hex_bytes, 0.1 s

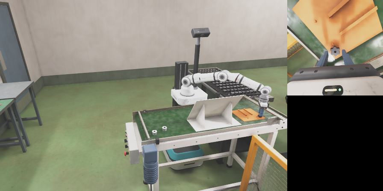R 1025 886 1507, 1 100 0, 33 0 94, 45. Base. Camera 932, -1 41 91, 100 3 0

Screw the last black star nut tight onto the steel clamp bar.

80580182E800800800965800800800
